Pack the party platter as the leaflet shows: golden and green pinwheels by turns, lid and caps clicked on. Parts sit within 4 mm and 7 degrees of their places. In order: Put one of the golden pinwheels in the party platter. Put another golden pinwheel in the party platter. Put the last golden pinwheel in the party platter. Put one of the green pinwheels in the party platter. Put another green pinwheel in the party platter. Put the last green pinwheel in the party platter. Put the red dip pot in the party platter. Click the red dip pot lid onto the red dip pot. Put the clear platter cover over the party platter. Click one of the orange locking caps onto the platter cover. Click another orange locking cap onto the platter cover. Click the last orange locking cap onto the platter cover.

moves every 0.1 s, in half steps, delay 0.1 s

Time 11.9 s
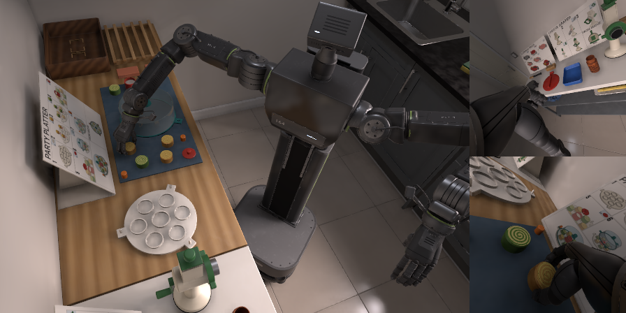C550 R417755464501600500451501413042t513511604i520565605m505564605r492533552l483533547e472678533 L616685331500600500552500585081t513510603i518411604m503410605r489410602l476412586e685641400

R525440444500496500500
R536454414500496500500r500501498l500501498
R544472392500494500500
R550488378500494500500
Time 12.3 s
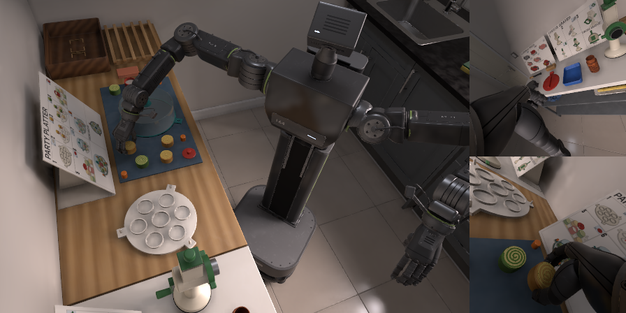C550 R421746456500600500453500412041t513511604i520564605m505564605r492533550l482533544e471677533 L616685331500600500552500585081t513510603i518411604m503410605r489410602l476412586e685641400

R553494375500492500500
R553496373498492501500i499493499r500501499l500501499
R553498375498492501500
R553498375498494501500e452484398
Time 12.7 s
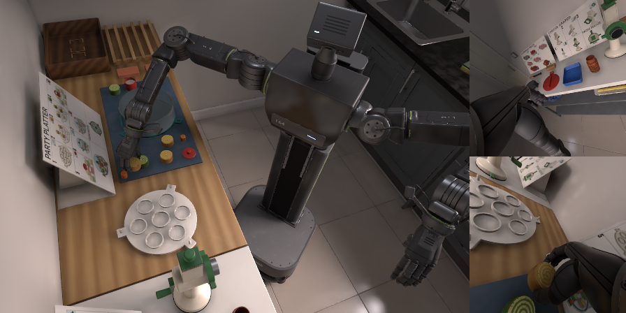C550 R429745434500600501456501410041t513511604i520564605m505564605r492534548l482534543e463675521 L616685331500600500552500585081t513510603i518411604m503410605r489410602l476412586e685641400

R553498375500494500500e458482390
R553498375500494500500r499501499e466480383
R553500375498492501500
R553502375498492501500
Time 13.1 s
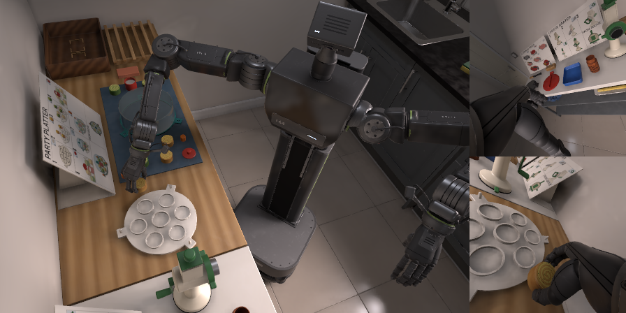C550 R439745412500600501460501408041t513511604i520564605m505564605r492535547l482535543e456672502 L616685331500600500552500585081t513510603i518411604m503410605r489410602l476412586e685641400

R553504375498492501500
R552508377498494501500
R551508380498494501500e506504377
R544510392498494501500e515504386
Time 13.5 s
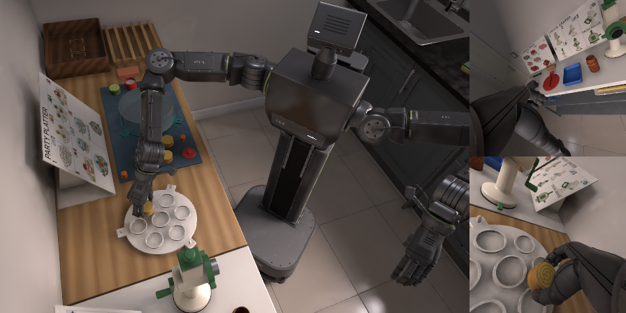C550 R448746390500600501464501407041t513511604i520564605m505564605r491536547l482535543e454671481 L616685331500600500552500585081t513510603i518411604m503410605r489410602l476412586e685641400

R537512409
R526520435498496501500
R519524459
R509518481
